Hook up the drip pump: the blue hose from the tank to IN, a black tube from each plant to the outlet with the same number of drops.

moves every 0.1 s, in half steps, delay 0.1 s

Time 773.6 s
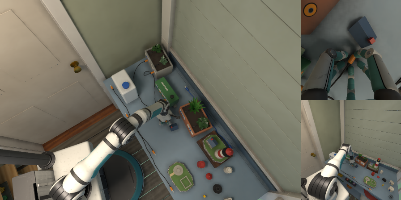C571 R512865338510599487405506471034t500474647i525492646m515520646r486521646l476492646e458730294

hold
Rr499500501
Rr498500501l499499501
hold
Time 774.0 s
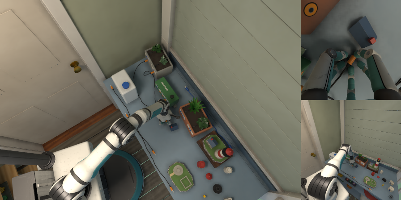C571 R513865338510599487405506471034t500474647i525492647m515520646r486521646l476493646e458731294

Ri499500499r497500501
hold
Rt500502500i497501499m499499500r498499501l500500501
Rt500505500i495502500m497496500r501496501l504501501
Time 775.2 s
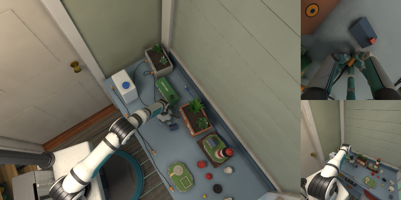C571 R513865338510599487405506471017t500486647i518494648m509512647r488517647l480494647e458730294

Ri493502499m500500499
Rt500500499i492502498
Ri491503498
Rt500504498i493502496m498496498r502497498l504501498
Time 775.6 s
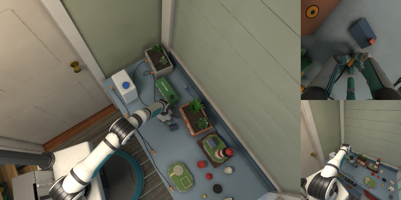C571 R513865338510599486405506471017t500488647i517495649m508513647r487518647l479494647e458730294

Ri493502496m497495498r503497498l505501498
hold
hold
Ri495501498m499497499r501497499l503501499
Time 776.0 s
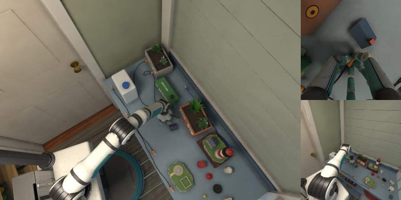C571 R513865338510598486405506471014t500489647i517495648m508511646r488518647l480493647e458730294

Rt500501500i498500500m500499500r500499500l501501500
Rt500499500i501500500m500501500r499500500l499500500
Rm500501500r499501500l499500500
Rt500499500i501500500m500501500l498500500
Rt500499500i501500500m501501500r499501500
Rt500497500i503499500m502503500r498503500l496499500
Rt500490499i506498500m505506499r496505500l494498500
Rt500486499i510497499m506508500r494508500l491497500
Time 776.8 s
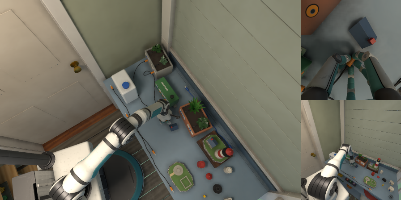C571 R513865338510599487405506471020t500486647i519494647m509514647r486520647l478493647e458731294

Rt500487500i512496499m507508500r492510500l487496500
Rt500492500i508497499r491511501l486495500
R496502497i502499500r491511501l486496501
Rt500497500i500499500m502503500r491511502l487496501
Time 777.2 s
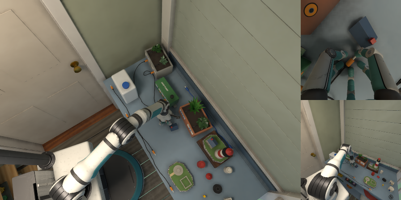C571 R513865338510599487405506471042t500472647i529491646m516522646r481526645l469490645e458731294

R496496497r492510502l489497501
R497490495t500502500i499500500m499499500r496505502l494498502
R497478495t500504500i496502500m498497500r503497501l505502501
R496462497m498497500r507491500l510503501
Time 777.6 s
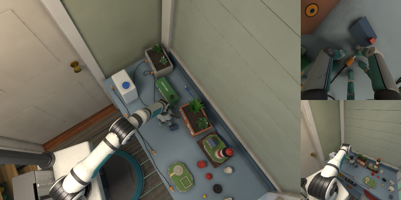C571 R512864338510599487405505471050t500471647i528490646m517523646r475534646l459487646e458728294

R484442496r507491500l511504500
R475434492r507491500l510503500
R481454493t500503499i497501499m498497499r501499499l502501499
R493482495t500506498i492502497m495493497r503496497l505502497
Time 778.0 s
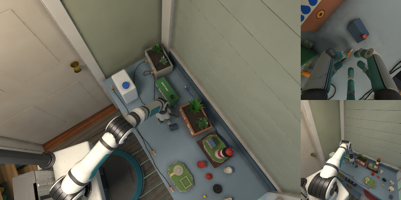C571 R509852338510599487405506471038t500474647i525492646m515521646r483524647l471491647e455716293

Rt500499500i500500501m500501500r501498500l502501500
Rt500499500i500499500m500501500r500499500l501500500
Rt500496501i504499502m503504502r501499502l502500502
R498498498r501499501
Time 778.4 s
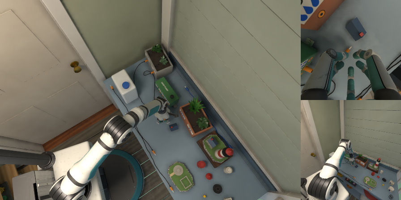C571 R509852338510599487405506471034t500475646i523493646m514519646r484522646l473492646e455716293

R503510505500506500500
R512534516500514500500
R512548516500516502500
R505546507
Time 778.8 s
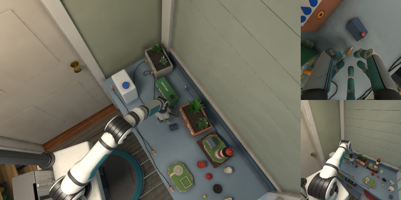C571 R510857340508599486403505477036t500474646i524492647m515521647r485521647l475492647e457726294

R500532498
R499520496500500498500
R498512498
R498508500
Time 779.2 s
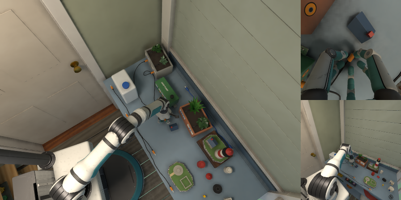C571 R511864340508599485402505479036t500474646i524492647m515521647r485521647l475492647e457730295

R498506498
R498504498
R498506498
hold
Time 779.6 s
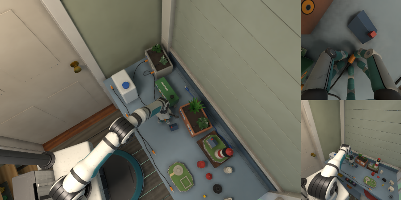C571 R511865341508599485402505479036t500474646i526492647m515521647r485521647l475492647e457732295

R498506498i498500499
hold
Ri497500499
Rl499500500
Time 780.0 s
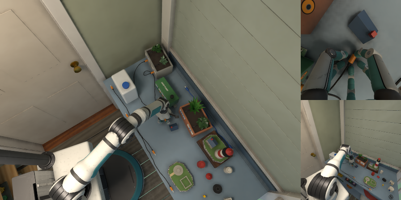C571 R511865341508599486402505479035t500474646i526492647m515521647r486521646l476492646e457732295

Ri496500499
Rt500503500i499499500m498497500r501497500l503501500
Rt500504500m497496500r502496500l504502500
Rt500505500
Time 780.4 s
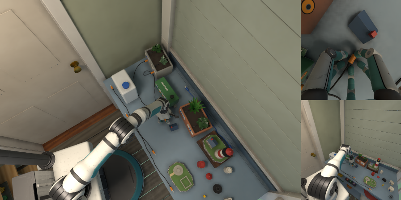C571 R511865341508599486402505479033t500475646i527492647m515520647r486520646l477492646e457733295

Rt500505500i499500500m497496500r502496500l504501500
Rt500504500m497496500r502497501l504501501
Rt500504500m497496500r502497501
Rt500505500m496495499r502497500l504501500
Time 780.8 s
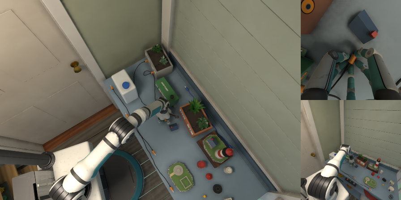C571 R511865341508599485402505479022t500481646i527492647m511515647r489516646l482494646e457733295

Rm496495500r503496500l505502500
Rt500505500m497496500r503496500
Rt500505500m497496500r502496500l504502500
Rt500499500m500500499r503496500l499500500
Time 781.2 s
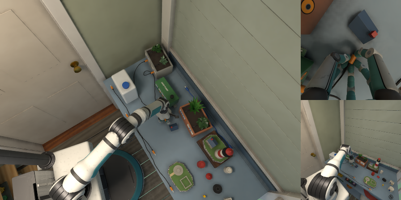C571 R511865341508599485402505479013t500485647i527492647m508511648r492512647l486495647e457733295

Rt500502498i496501499m497495497r501497498l503501498
hold
Rm497496498r500499498
Rr501499499
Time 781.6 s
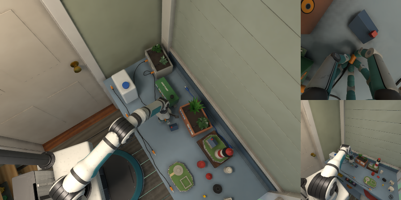C571 R511865341508599485402505479011t500485647i527492647m508511647r492511647l487495646e457733295

hold
Rr502498499
R497500495t500507497i490503496m495491494r505493495l509504495
R497494495t500513493i482505491m489484488r511486489l517507489
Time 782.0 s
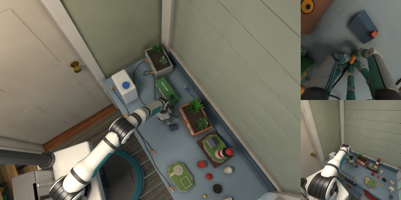C571 R511866341509599485402505479011t500486646i526492646m508511647r492511646l487495646e457733295

R498486498t500519488i474508485m484477481r515479482l525509482
R500480498t500516490i478507488m486480484r512483486l521507486
R499478496t500514492i487504494m488483487r509486490l517506489
R498476498t500513493i488504495r509488491l515505491
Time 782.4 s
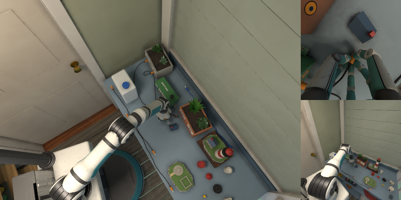C571 R511863341508599485402505479008t500487646i521493644m507510646r494509645l489496645e457729295

R498470500
R498470498t500513492m488484487l515505490
R500474498
hold
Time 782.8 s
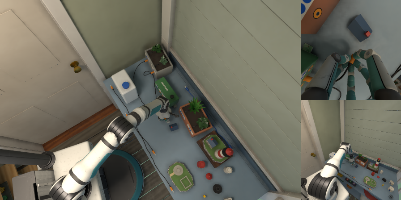C571 R511858341508599486402505479008t500487646i521493645m507510646r494509645l489496645e456725294

hold
hold
R494482501497492495500
R489468506494484489500r508487491
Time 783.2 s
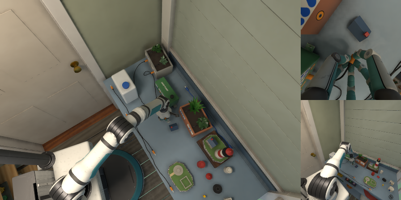C571 R511856341509599485402505479008t500487646i521493645m507510646r494509645l489496645e456723295

R480466515489470478500
R473476520486458472500
R468484528484450469500t500515491i487505494m487483486l516506490
R465490531486446470500t500514492i489504495m487484487l515505491
